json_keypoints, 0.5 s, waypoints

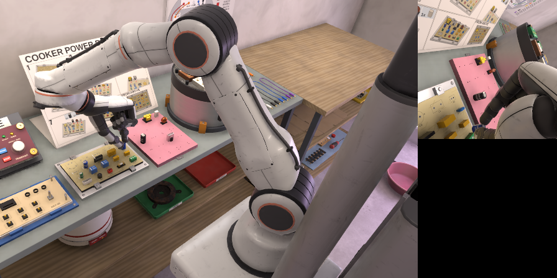R 575 58 78, -33 -21 -92, 43 -90 6, 0, tips 22 53 176, 23 80 177, 10 64 90, -15 60 80, -31 60 72. Base. Camera -111 488 780, 49 -60 -64, -69 -71 15
{"arm": {"points": [614.3, 83.7, 188.8, 570.5, 67.0, 77.8, 579.0, 48.9, 79.0], "thumb": [21.6, 52.6, 176.0], "index": [22.8, 80.2, 177.5], "middle": [9.5, 64.4, 89.5], "ring": [-14.6, 60.0, 79.9], "little": [-31.2, 59.5, 72.2]}, "base": [0.0, 0.0, 0.000]}

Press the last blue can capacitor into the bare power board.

{"arm": {"points": [596.7, 155.7, 189.8, 573.5, 116.6, 78.3, 591.4, 107.7, 79.5], "thumb": [23.1, 66.7, 170.9], "index": [25.2, 66.6, 172.5], "middle": [9.4, 63.7, 89.7], "ring": [-14.3, 58.7, 80.9], "little": [-30.4, 59.2, 72.5]}, "base": [0.2, 0.1, 0.001]}
